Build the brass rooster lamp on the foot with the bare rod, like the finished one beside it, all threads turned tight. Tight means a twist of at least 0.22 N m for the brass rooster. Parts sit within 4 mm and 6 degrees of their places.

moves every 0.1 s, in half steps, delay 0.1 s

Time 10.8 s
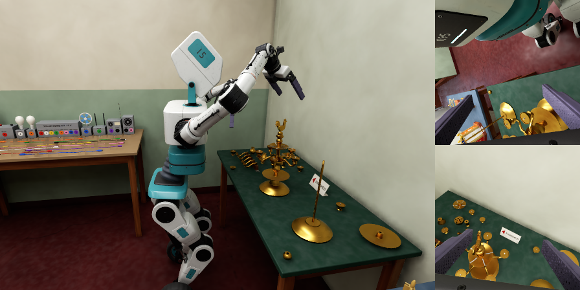C520 R590544546560571537552500415128e515536467 L525582595496560420503580560128e483570702

L521322412428490511500e518482490
L531310430426484513500e512482492
L546302452426480517500e514480490
L560302474428476523500e516478488
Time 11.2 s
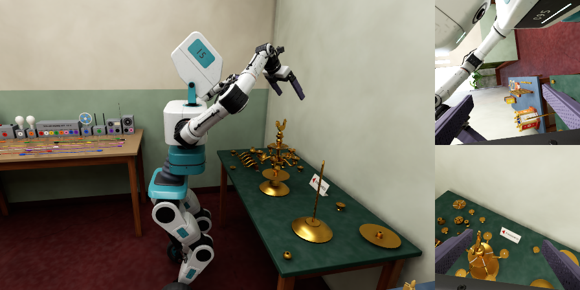C520 R590544546560571537552500415128e515536467 L532542579502512401490599511128e487565700

L576312497432472527500e516478488
L590328517436468533500e514476488
L604350535438466539500e514474486
L614378547444462544500e514474484
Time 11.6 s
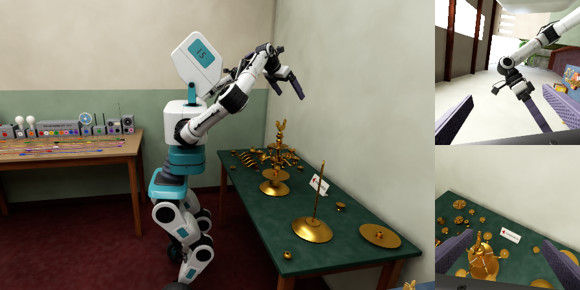C520 R590544546560571537552500415128e515536467 L550505582526469409469587461128e491559697

L620412557452462548500
L620444561458462552500e512474484
L614476561466462556500e510472482
L602508555474464560500e510472482
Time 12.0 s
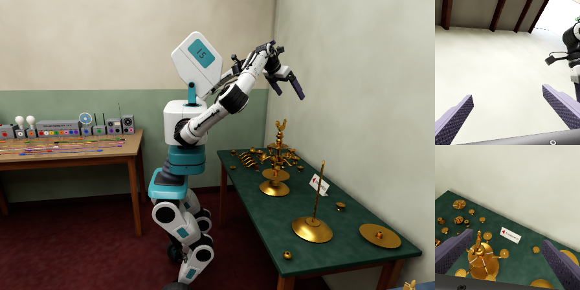C520 R590544546560571537552500415128e515536467 L576492594563461433458555428128e493552693

L588538547479468562500e510474482
L572560541485472562500e508474482
L552576532491476562500e504472482
L530586522498478560500
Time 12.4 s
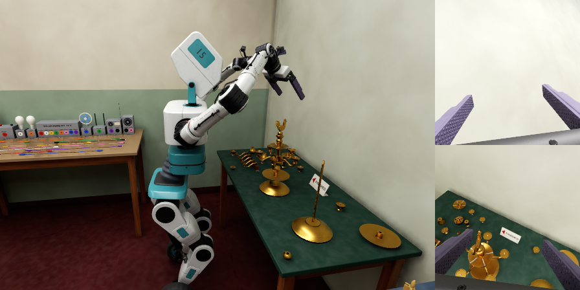C520 R590544546560571537552500415128e515536467 L591503603587490452456525414128e495547689

L508590514502482558500
L490592510504486556500
L476588504508492554500
L466582502510494550500
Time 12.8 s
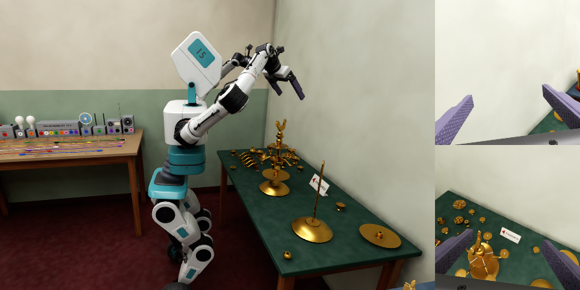C520 R590544546560571537552500415128e515536467 L590523605588528462458509410128e495542685

L456572500510496546500e496476484
L452564500510498540500e494478486
L450554498510500536500e496482486
L454546500510502532500e500486488
